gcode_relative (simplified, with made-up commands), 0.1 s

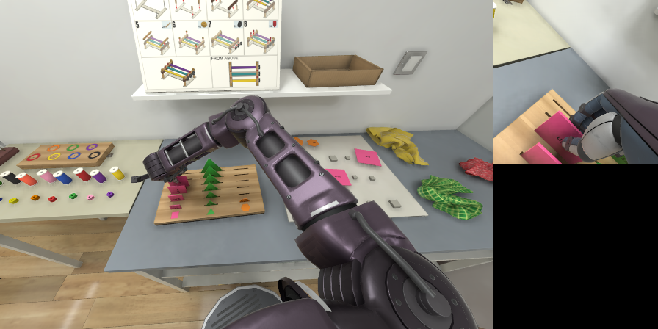R 580 13 68, 2 2 -100, 96 -28 2, 1, tips 13 34 104, 20 48 105, 5 46 105, -8 35 51, -18 34 46. Base. Head -28 47. Camera 122 -39 555, 60 -32 -73, -47 -88 0

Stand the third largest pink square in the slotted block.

G91 G1 X0.0 Y0.0 Z0.0 A0.0 B0.0 C0.0 S4.9
M100 (thumb) 0.2 -2.2 0.0
M100 (index) 0.0 2.1 0.1
M100 (middle) 0.0 2.0 0.2
